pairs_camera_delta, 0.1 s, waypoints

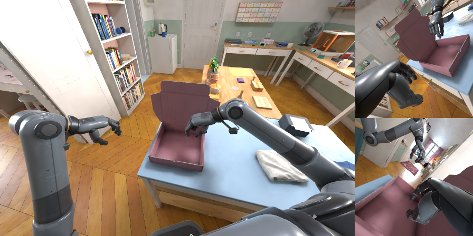R 74 77 568, -25 69 68, -96 -27 -9, 13, tips 17 26 123, 25 67 125, 6 44 75, -13 40 67. L -277 80 496, 10 65 75, -59 65 -48, 42, tips 17 -18 124, 26 -76 124, 6 -76 125, -15 -76 121. Base. Head -14 43. Camera 579, 0 -73 -68

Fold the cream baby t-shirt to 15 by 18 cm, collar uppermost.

R: position x=-1 y=+0 z=+0 rotation rx=+0.1 ry=-0.2 rz=-0.1 grip=-1 thumb thumb_x=+0 thumb_y=+0 thumb_z=+0 index index_x=+0 index_y=+0 index_z=+0 middle middle_x=+0 middle_y=+0 middle_z=+0 ring ring_x=+0 ring_y=+0 ring_z=+0 | L: position x=+1 y=+0 z=+0 rotation rx=+0.1 ry=+0.0 rz=+0.0 grip=+1 thumb thumb_x=+0 thumb_y=+0 thumb_z=+0 index index_x=+0 index_y=+0 index_z=+0 middle middle_x=+0 middle_y=+0 middle_z=+0 ring ring_x=+0 ring_y=+0 ring_z=+0 | base forward=+0 left=+0 turn_left=-3.3 | head pan=+0.2 tilt=+0.0
